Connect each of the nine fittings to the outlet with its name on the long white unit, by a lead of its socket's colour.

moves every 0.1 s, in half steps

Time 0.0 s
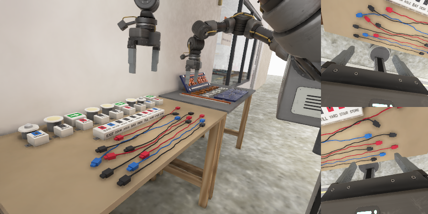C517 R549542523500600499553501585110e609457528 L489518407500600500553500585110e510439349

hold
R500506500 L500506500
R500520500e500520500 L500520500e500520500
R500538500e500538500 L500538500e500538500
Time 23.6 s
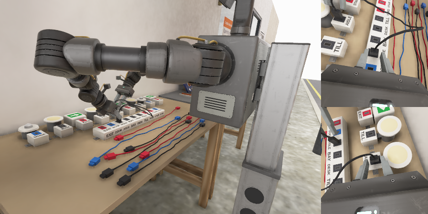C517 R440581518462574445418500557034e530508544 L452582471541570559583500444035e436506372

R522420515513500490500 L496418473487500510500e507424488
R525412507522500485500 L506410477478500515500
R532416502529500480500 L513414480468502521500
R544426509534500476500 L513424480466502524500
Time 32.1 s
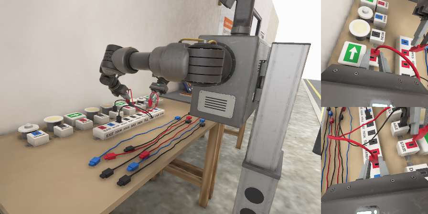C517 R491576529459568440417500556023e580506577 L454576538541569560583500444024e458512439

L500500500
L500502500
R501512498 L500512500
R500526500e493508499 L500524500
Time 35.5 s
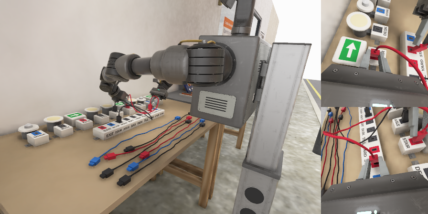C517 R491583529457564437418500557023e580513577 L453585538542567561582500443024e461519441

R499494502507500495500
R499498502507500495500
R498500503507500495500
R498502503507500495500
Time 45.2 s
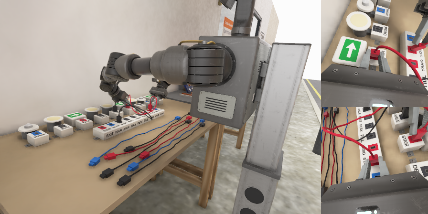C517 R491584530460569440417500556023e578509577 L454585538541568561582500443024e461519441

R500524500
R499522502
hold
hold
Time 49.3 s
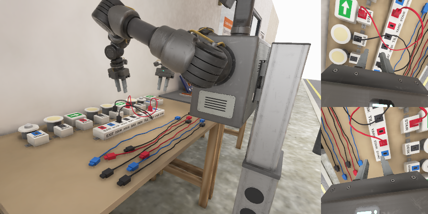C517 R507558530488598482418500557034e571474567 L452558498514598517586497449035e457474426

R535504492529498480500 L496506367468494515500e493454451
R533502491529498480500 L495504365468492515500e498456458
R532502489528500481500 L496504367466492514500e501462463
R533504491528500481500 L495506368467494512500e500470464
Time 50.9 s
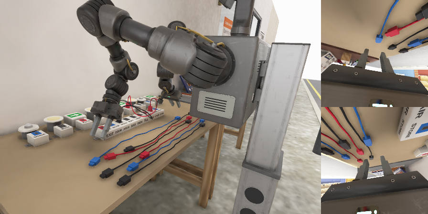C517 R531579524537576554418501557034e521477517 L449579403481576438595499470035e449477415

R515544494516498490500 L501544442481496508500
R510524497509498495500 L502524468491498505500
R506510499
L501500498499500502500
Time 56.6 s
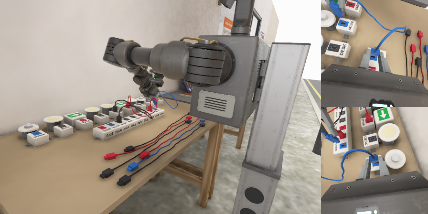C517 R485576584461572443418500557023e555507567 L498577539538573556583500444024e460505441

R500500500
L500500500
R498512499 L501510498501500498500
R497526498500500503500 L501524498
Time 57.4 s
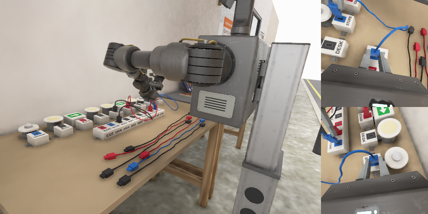C517 R485583584460572443418499557023e554513566 L498583539539573557583500444024e460510441

R500518497 L501518498
R501522498 L500520500
R499522502 L500522500
hold
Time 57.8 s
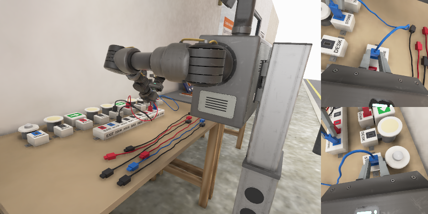C517 R485585584459571443418498557023e554515565 L498585539539572558583501444024e460513441

hold
R497516500
hold
R497520500 L502520501
R497530500 L502530501
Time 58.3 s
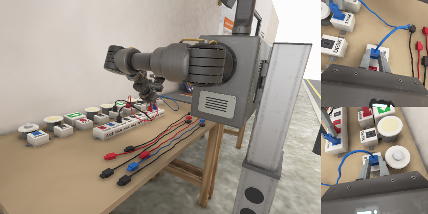C517 R485585584459571443418499557023e553516565 L498585539539572558583501444024e460513441

R497536500502500497500 L502536501494500501500
R497536500 L500538503
R497536500
hold
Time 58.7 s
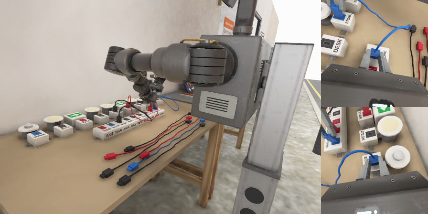C517 R485586584459571444418497557023e553517565 L498586539538571559583501444024e460514441

hold
hold
hold
hold
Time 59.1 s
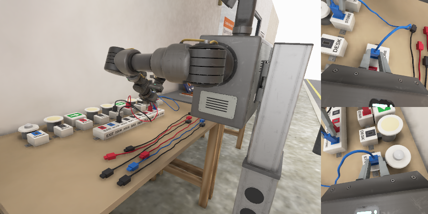C517 R485586584459572443418498557023e553517565 L498586539538571559583501444024e460514441

hold
hold
hold
hold
R497512500 L502512501e505494507
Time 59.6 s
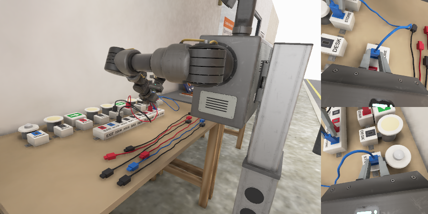C517 R485586584459572443418498557023e553517565 L498587539538572558583501444024e460514441

R497500500498500496500 L500500500496502499500e502482504
R497498500 L500496500e502482501
Le502490501
L500496500500500500500
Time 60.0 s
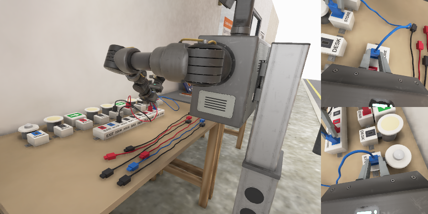C517 R485586584461572442418500557023e553516565 L498587539539573557583500444024e460512441

hold
hold
R499498502502500501511 L500496500500500500511
hold
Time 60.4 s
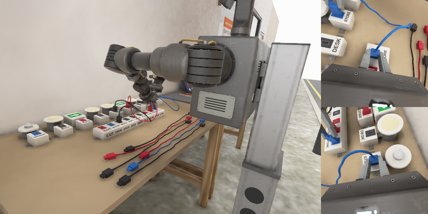C517 R485586584461572443417500556023e553516565 L498587539538573557583500444024e460512441

hold
hold
R500498500 L500500497
R505482507 L496484492
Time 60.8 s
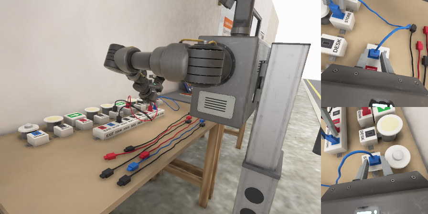C517 R485586584460572443418499557034e553516565 L498586539539573557583500444035e460511441

R512462514 L491464485
R519438518505500497500 L487440477496500502500
R522422515511500493500 L492424471489500507500
R524412509520500485500 L501412473480500515500
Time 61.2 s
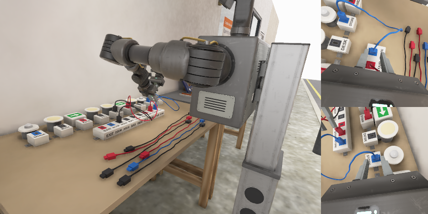C517 R487575587462575445418499557034e556506567 L496575535537575555583500444035e457503438

R528412500528500481500 L510412472471500520500
R534422489531500477500 L511422463467502522500e551384526
R545438482533502475500 L505438445466502524500
R555460472531504474500e542430502 L495462417466502524500
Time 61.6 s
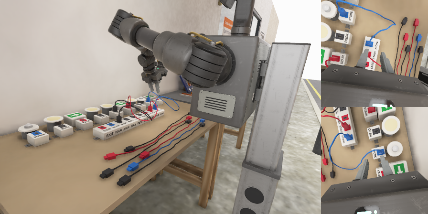C517 R495559585475590464418500557034e563485568 L497559526524590536582501443035e465481441

R563480466531506474500e551454510 L485482396467502522500
R571496462530506472500 L479496381469504523500
R574502459528506474500 L476504376469504523500
R575506457528506474500 L477508372469504523500
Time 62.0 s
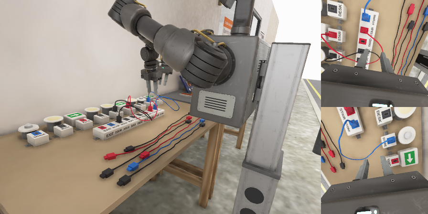C517 R507558579488598482421502561034e573477570 L494558506511598519581502442035e467469437

R575506457528506474500e521466493 L477508369469504523500e509454476
R574504459526508474500e509464489 L477506372469504523500e512456479
R575504457526508474500 L477506372469504523500e514460483
R575504457527508473500 L476506373469504523500e511470486
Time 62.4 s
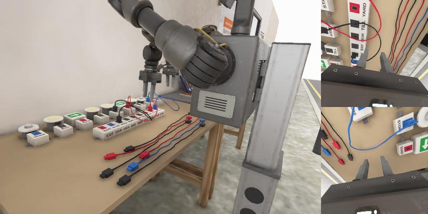C517 R524559569507600503425503566034e577470568 L489559478494600496579503439035e469461432

R575508457527506473500e477470477 L476508373469504523500e513474490
R574514459527508473500e464466469 L476516373469504523500e513484500
R571522459530508472500e447470463 L477524374469504523500e513496513
R570532461530508472500e432490464 L478536380466504524500e513514528
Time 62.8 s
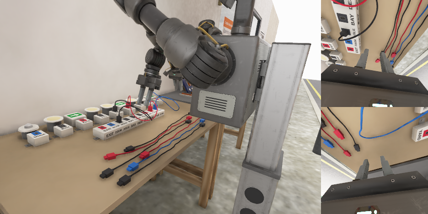C517 R538562561525594522429503570034e570464563 L484562454477595477577503437035e471457431

R566544463530508472500e418504458 L480546387466504524500e515532545
R565558467527508473500e402522453 L481560393466504524500e515554558
R561566469527508473500e394546454 L480568400469504523500e518574568
R555572470527508473500e393576458 L482576407470504522500
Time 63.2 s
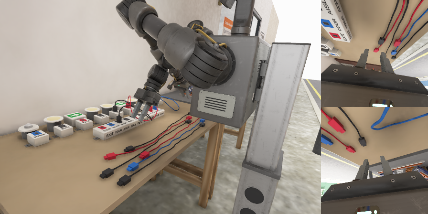C517 R549572555541584535433502574034e553468554 L480572436464584460576501435035e473466441

R549574470527506476500e398592457 L483576415471504523500
R539564477523506480500e414578454 L488564432475504518500
R529546482516504487500e435554453 L493546451482502513500
R516522490508502493500e464524469 L498522473
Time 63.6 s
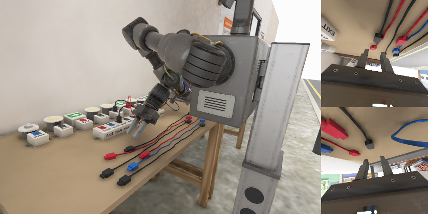C517 R558585550554570546436500577034e535483546 L477585421452570447574500433035e477485453

R507508495 L502508488498500503500
L501500498
hold
hold
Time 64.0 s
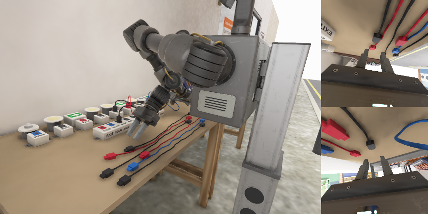C517 R558586550555570546436499577034e534484544 L477586420452570447574500433035e477487454

R500500500
R501502498 L500502500
R504516498501498498500 L498516499500504500500
R506532499 L498532499500508500500
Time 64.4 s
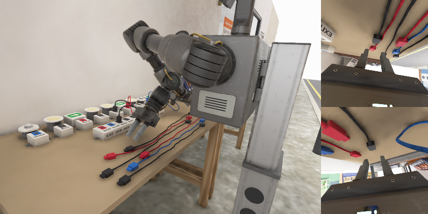C517 R558588550555569547435500576034e533485544 L477588420451570448573500432035e477488454

R504544501500496497500 L498544499500508500500
R503548500 L500546500500506500500
R501542498 L500542500
R501534498 L500534500
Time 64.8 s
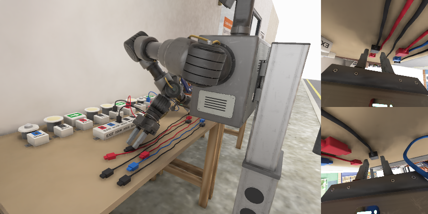C517 R559595550555569547434501576034e531494544 L477595420449570449571500429035e478498456

R500520500 L500520500
hold
hold
R500500500500500500466 L501502498500500500466
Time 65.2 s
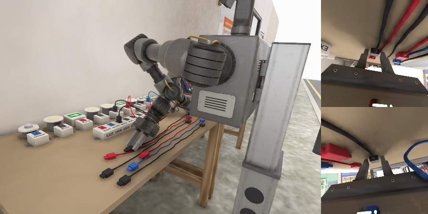C517 R559598550555569547434500576034e531497544 L477598420449569449570500429034e478500457

hold
hold
L499502502
hold
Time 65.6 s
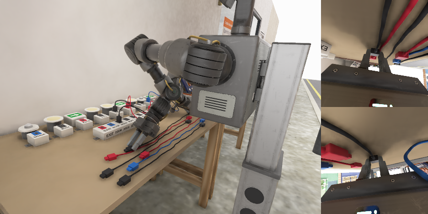C517 R559598550555569547434501576023e531497545 L477598420449569449570499429024e478500457

hold
R497476498 L500478503503500500500
R492452497498498503500 L501454508504500498500
R476430498488498511500 L501430521513498490500
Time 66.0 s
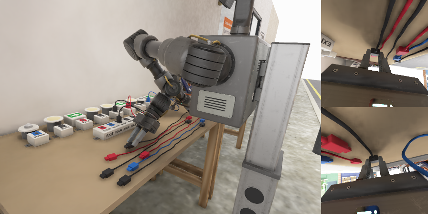C517 R558592550553570547434500575023e532493545 L477592421450571450570500429024e478496456

R460420502479496519500 L501420534522496482500
R448418504471496523500 L496416543529496477500
R444422506469496526500 L494420546531496474500e449374393
R441424507468496528500 L493424548532496472500e452386380
